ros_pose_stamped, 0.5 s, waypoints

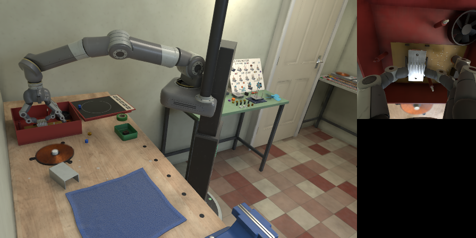R 681 379 939, -2 -2 -100, -65 -76 2, 35, tips 0 -30 158, 30 96 175, 0 28 160, -30 97 176. Base. Camera -201 1317 1615, 19 -87 -46, -96 -27 12
pose: {position: {x: 0.6814, y: 0.3786, z: 0.9395}, orientation: {x: 0.937, y: -0.349, z: -0.005, w: 0.011}}
gripper: {position: 0.0352}
thumb: {thumb_x: 0.0000, thumb_y: -0.0304, thumb_z: 0.1584}
index: {index_x: 0.0303, index_y: 0.0958, index_z: 0.1754}
middle: {middle_x: 0.0000, middle_y: 0.0282, middle_z: 0.1603}
ring: {ring_x: -0.0303, ring_y: 0.0971, ring_z: 0.1759}
base: {forward: 0.0000, left: 0.0000, turn_left: 0.000}

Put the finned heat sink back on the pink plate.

pose: {position: {x: 0.6813, y: 0.3789, z: 0.9271}, orientation: {x: 0.937, y: -0.349, z: -0.005, w: 0.011}}
gripper: {position: 0.0206}
thumb: {thumb_x: 0.0000, thumb_y: -0.0282, thumb_z: 0.1572}
index: {index_x: 0.0303, index_y: 0.0954, index_z: 0.1755}
middle: {middle_x: 0.0000, middle_y: 0.0239, middle_z: 0.1589}
ring: {ring_x: -0.0303, ring_y: 0.0970, ring_z: 0.1760}
